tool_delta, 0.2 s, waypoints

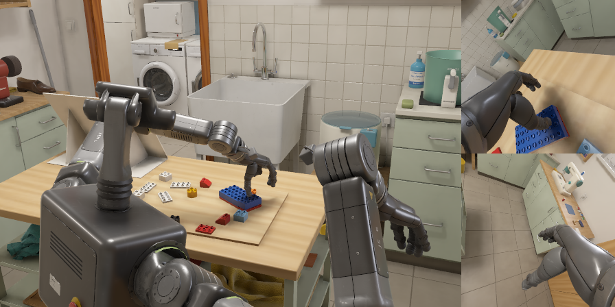R 235 455 687, 0 100 0, 87 0 49, 96, tips 15 -12 123, 21 106 124, 4 106 125, -13 107 122, -28 104 102. L 72 624 1313, 7 100 5, -79 9 -61, 71, tips 15 -4 124, 24 -90 126, 6 -90 125, -10 -40 66, -21 -39 60. Base. Camera 687, -1 36 93, 100 3 0

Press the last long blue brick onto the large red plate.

R500500500 L500500508500500500501t500501500i500499500m500500500r500500500l501500499 B500500500
